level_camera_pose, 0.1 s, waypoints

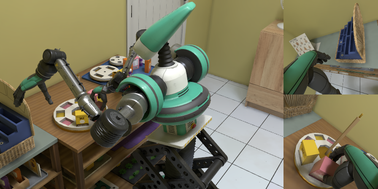R -205 886 1352, -16 99 -1, -83 -13 55, 38, tips 15 20 124, 23 73 125, 6 73 125, -11 43 56, -22 42 51. L -398 665 1039, 1 100 -1, 100 -1 -2, 96, tips 15 12 123, 21 -106 124, 4 -106 125, -13 -107 122, -28 -104 102. Base. Camera 1753, 1 52 86, 100 -2 0
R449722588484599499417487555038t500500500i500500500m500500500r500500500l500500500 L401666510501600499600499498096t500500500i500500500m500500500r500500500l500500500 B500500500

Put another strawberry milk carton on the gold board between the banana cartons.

R448723588494600500416496555024t501517496i499491499m499492498 L401666510500600499600500498096
